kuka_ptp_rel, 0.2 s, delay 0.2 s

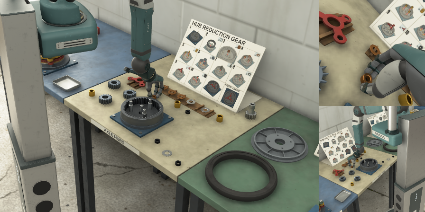R joints -26 93 88 -38 3, 486 229 16, -1 2 -100, 91 41 0, 19, tips 15 28 124, 24 63 126, 6 61 126. Torso joints 969. Base. Camera -263 -1368 1084, 37 76 -54, 91 -42 3

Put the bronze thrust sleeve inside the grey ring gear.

PTP_REL {A1 0.05, A2 -2.97, A3 3.77, A4 -0.81, A5 -0.06}
GRIP(1.7)
SET_index({index_x 0.2, index_y -1.0, index_z 0.0})
SET_middle({middle_x 0.1, middle_y -2.4, middle_z -0.8})
